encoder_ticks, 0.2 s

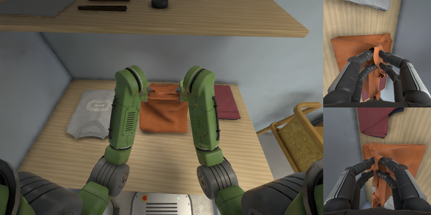R joints -16 -22 74 85 122 134 -38, 536 -109 222, 54 0 -84, -84 0 -54, 0, tips 18 -9 147, 18 7 147, -18 5 147, -18 -12 147. L joints -19 -18 71 85 118 136 -38, 537 88 223, 54 0 -84, 84 0 54, 0, tips 18 7 143, 18 -4 147, -18 -4 147, -18 11 147. Torso joints 657. Base. Head 0 54. Camera 112 0 714, 58 0 -82, 0 -100 0
1868,1803,2895,3014,3433,3569,1612,0,18,-9,147,18,7,147,-18,5,147,-18,-12,147,1831,1842,2860,3019,3395,3595,1615,0,18,7,143,18,-4,147,-18,-4,147,-18,11,147,657,0,0,2048,2047,2667

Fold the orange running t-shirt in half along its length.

1865,1791,2901,3025,3428,3573,1610,0,18,28,121,18,-40,106,-18,-41,106,-18,36,109,1827,1830,2866,3029,3389,3598,1613,0,19,-22,125,18,41,107,-18,43,105,-18,-38,108,657,23,0,2048,2047,2667
